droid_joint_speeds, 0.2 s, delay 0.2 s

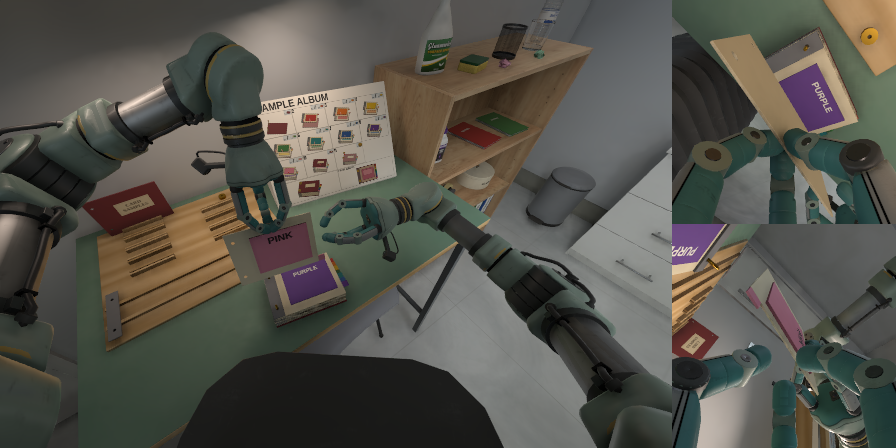R joints 54 22 -57 72 -65 92 52, 465 37 153, -43 90 0, -23 -11 97, 22, tips 0 -19 147, 16 9 147, -16 10 147. L joints 89 35 -70 104 -121 135 49, 426 143 211, -24 -11 -96, 87 42 -26, 0, tips 0 8 146, 6 -4 145, -5 -4 146. Torso joints 405. Base. Camera 107 5 560, 68 4 -73, 5 -100 0

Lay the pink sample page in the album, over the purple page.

[-0.04, -0.08, -0.01, 0.14, -0.01, -0.21, 0.17, 0.85, 0.000, 0.000, 0.000, 0.000, 0.000, 0.000, 0.000, 0.000, 0.000, 0.00, 0.00, 0.00, 0.00, 0.00, 0.00, 0.00, 0.86, 0.000, 0.000, 0.000, 0.000, 0.000, 0.000, 0.000, 0.000, 0.000, 0.000, 0.000, 0.000, 0.00]
